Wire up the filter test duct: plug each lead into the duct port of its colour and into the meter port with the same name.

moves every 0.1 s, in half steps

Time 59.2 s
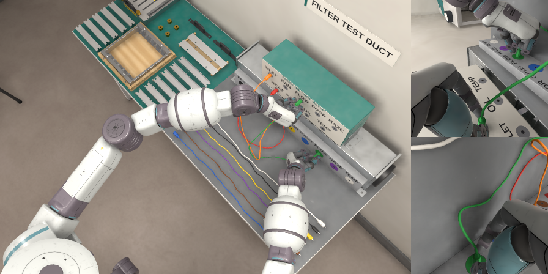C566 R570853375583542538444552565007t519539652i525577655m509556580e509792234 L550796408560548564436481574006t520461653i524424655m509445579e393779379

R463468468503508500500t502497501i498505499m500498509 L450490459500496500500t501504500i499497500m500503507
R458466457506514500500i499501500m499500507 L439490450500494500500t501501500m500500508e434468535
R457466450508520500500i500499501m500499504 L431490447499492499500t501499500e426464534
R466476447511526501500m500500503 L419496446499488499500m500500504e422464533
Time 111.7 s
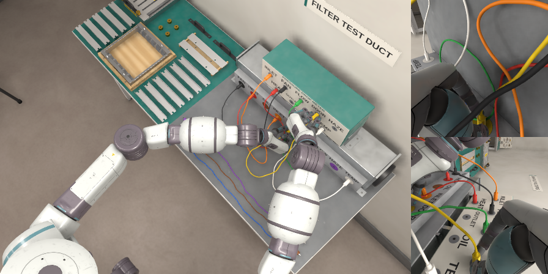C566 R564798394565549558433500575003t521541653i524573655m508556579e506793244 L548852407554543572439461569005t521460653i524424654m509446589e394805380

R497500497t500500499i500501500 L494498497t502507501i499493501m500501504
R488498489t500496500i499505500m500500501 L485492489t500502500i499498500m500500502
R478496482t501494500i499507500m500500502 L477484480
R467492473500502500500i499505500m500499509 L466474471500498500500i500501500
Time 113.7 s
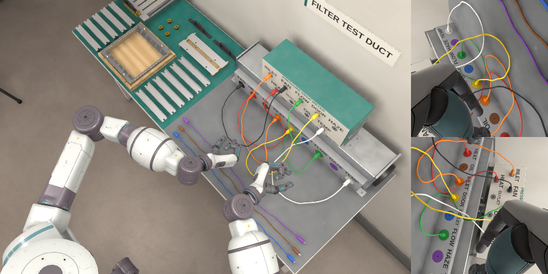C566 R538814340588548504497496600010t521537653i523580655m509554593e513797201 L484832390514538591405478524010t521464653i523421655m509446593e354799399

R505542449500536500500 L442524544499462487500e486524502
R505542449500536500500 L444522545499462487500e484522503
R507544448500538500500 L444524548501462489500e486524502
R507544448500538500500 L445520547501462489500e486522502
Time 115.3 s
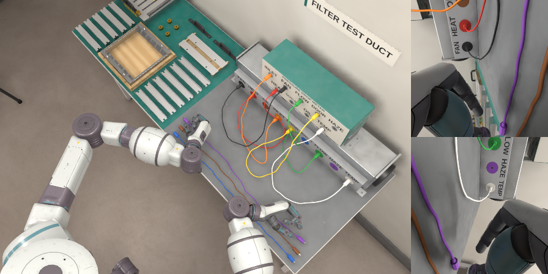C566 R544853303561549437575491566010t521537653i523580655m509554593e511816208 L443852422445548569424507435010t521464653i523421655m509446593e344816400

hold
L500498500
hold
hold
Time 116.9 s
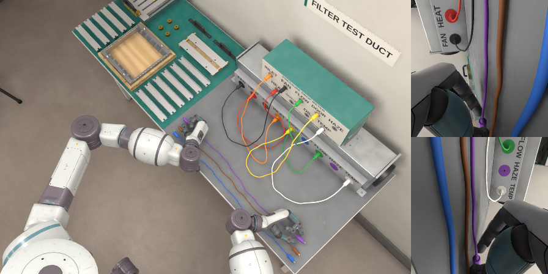C566 R547863299567548444568491573010t521537653i523580655m509554593e511820199 L439862427444548568426508434010t521464653i523421655m509446593e340821400

R513504488 L489504512
L492504510t501500501
Rt501500501
R500502500
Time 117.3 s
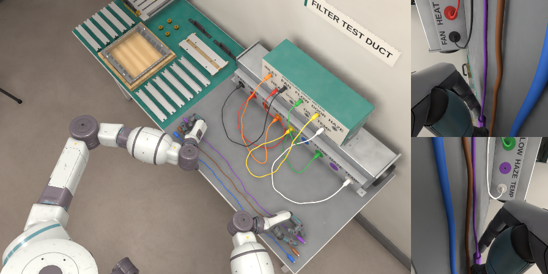C566 R548863298567549444568492573010t520537653i523580655m509554593e511820197 L437862429444548568426507434009t520463653i523421655m509446593e339821400

Rt502500501 Lt502500500
hold
Rt502502500i500498500 Lt502497500i500502500
Rt501506500i500495500 Lt502494500i501505500
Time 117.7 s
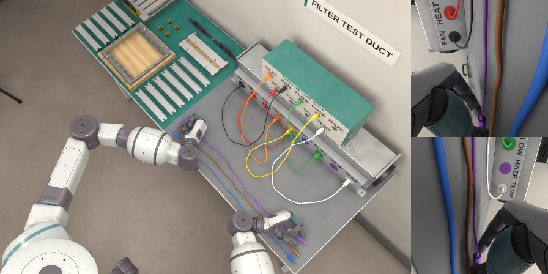C566 R548863298567548444568492573008t520538654i523579655m509554593e511820197 L437862429444548568426507434008t520462653i523422655m509446593e339821400

Li501505500
Rt501506500i500495500 Lt501494500i500505500
Rt502506500i501495500 Lt501494500i500505500
Rt501502500i500498500 Lt501497500i500506500
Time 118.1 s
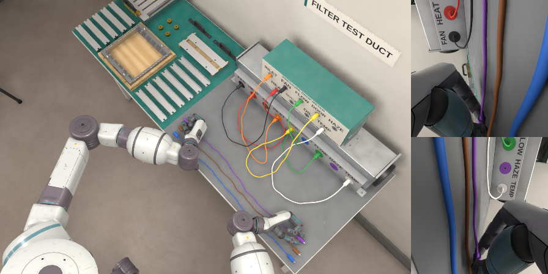C566 R548863298567549444568492573001t520543654i524575656m509554593e511820197 L437862429444548568426507434001t520458654i524426656m509446593e339821400

Rt502509497i501492497m500500499 Lt502492497i501508497m500500499
Rt503516494i503484494m500500496 Lt503485495i503515494m500500496
Lt504478492i504521491
Rt503517494i503483494m500500496 Lm500500496
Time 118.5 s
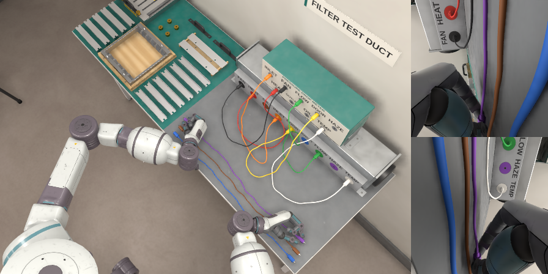C566 R548863298567548444568491573000t520545653i524574655m509554589e511820197 L437862429444548568426508434000t520456653i524427655m509446589e338821400

Rt503518494i503481493m500500496 Lm500500496
Rt503520493i503479492m500500496 Lt503480493m500500496
Rm500500496 Lm500500496
R500500500m500500496 L500500497
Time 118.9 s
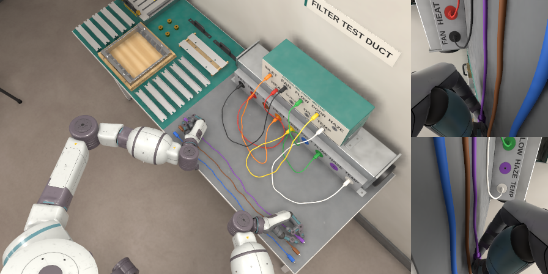C566 R548863298567548444568491573000t520545653i524573655m509555584e511820197 L437862429444548568426508434000t520456653i524427655m509446584e338821400

R496490504500498500500m500500496 L505490493m500500496
R490476509497496500500e503484506 L512474486500504500500
R484460518497492500500t503514495i503486495m500501497e504476507 L521456478500508500500t503486496i502515495m500500496
R480450523496488501500t502508497i501491497e504474507 L529446469500512500500t502492498i501510497m500499497
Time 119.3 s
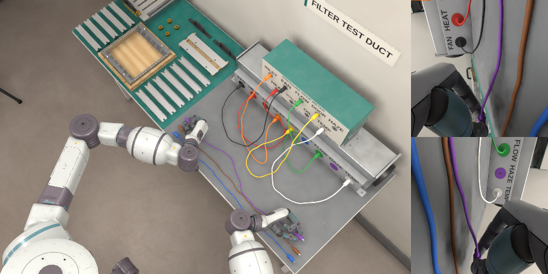C566 R546857300569548446565493576000t520544653i524573655m509555580e511817198 L441856426447548570423508437000t520456653i524427655m509446580e340819400

R482450525493482501500m500501498e504474499 L543442458501516501500
R486452526492474500500t502509498e503472492 L558442451501522501500t502491497m500499499
R490462525490470501500e502474482 L569446446500528503500
R495468524489468502500t502511497e501474475 L574450444500530503500e536472498
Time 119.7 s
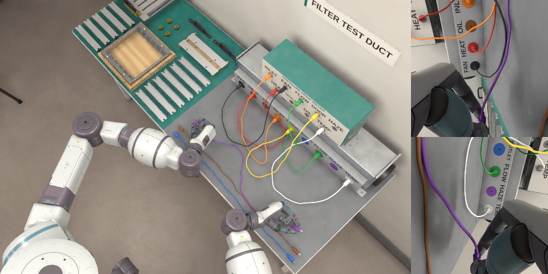C566 R544848306578544456549499587001t520543653i524573655m509556578e512812196 L453844416459547578413507451001t521457653i524427655m509445578e346814400

R496476522489466502500t502513496i502488496e501478472 L577452442500532500500e536472495
R499480520489466499500t502515495i502486495e499480469 L578456440500534500500e536478495
R503482519489468499500t503517495i503484495e497480467 L579458442500534500500t502488497i502512496e536480495
R503484519489466502500t503519494i503482494e497480467 L578460443500534503500t502486496i502514495e536480492
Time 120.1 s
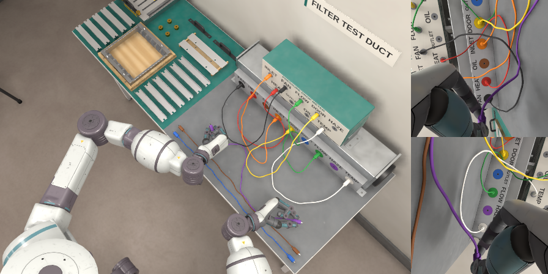C566 R544844311587541472528507596000t520544653i524573655m509556578e512807191 L471835404478546586404506472000t520457653i524427655m509445578e354809399

R503482519489466502500t503521493i503480493e497480467 L578458443500534503500t503484495i503516494e537478491
R500482518489466502500e496480469 L578458443500534500500t503482494i503518494e537478491
R503482519490468501500e497480470 L578458443500534500500t503480493i503519493e534480490
R505482520490466501500 L577458444499534501500t503479493i503520493e532478490
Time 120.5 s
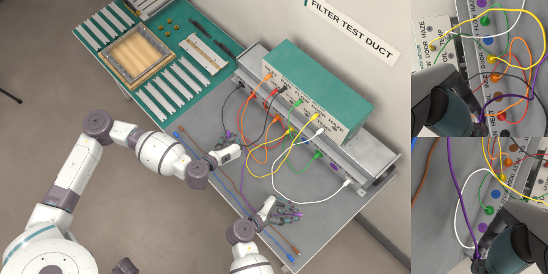C566 R544840316591540490504515599000t520544653i524573655m509556578e511803185 L488826392498545589400504496000t520456653i524428655m509445578e362804397

R505482520489466502500 L577460444499534501500e533478489
R505480517489466502500 L578458446500534500500i504520492e536478486
R503482519489466502500 L578458446500534500500e538480485
R506482519489466502500 L578458446500534500500e535478485
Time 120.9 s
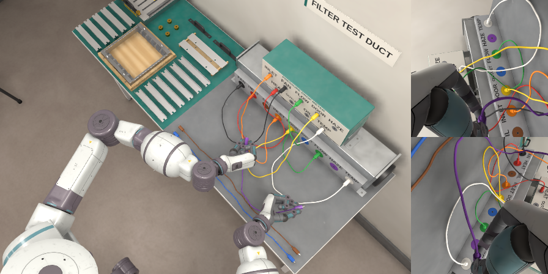C566 R545837321591541509480524595000t520544653i524573655m509556578e510798180 L505817380519545587402503520000t520456653i526428655m509445578e370799394

R507484520487468501500 L578458446499534501500e535476485
R509484522487468501500 L578458446500534503500e538476482
R513490526489466502500 L578460449501534501500e535478482
R521492532489466502500 L581458449500534500500e538476479
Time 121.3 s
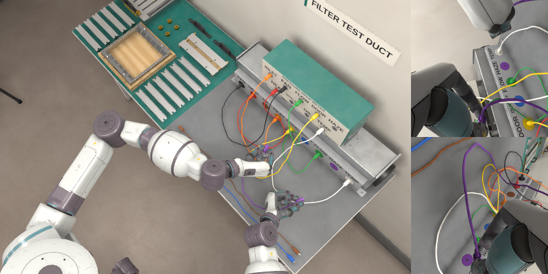C566 R547834327587543526459532585000t520544653i524573655m509556578e510793179 L522808368538545581409501542000t520456653i526428655m509445578e378794390

R533508543490468501500 L580460452499534501500e541476477
R547524552490470501500 L583462455499534501500e540472475
R559536557493478501500 L589462471500534500500t505479493
R564544556496484501500 L597468488500532500500
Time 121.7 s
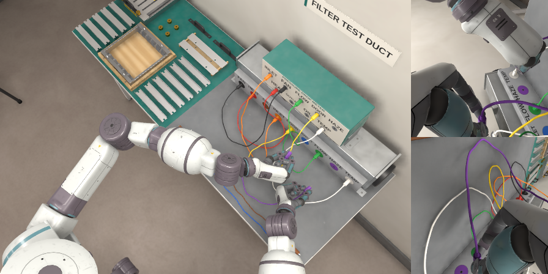C566 R557839338580545539444537574000t520545653i524573655m509556578e511789187 L541800359555545570422500562000t520456653i526428655m509445578e388788384

R564554556496490501500 L601474514499528501500
R565552554497494500500 L600482534499522501500
R562548554499494499500e503522570 L592490552500516500500
R558544550e502522571 L582494558499514499500
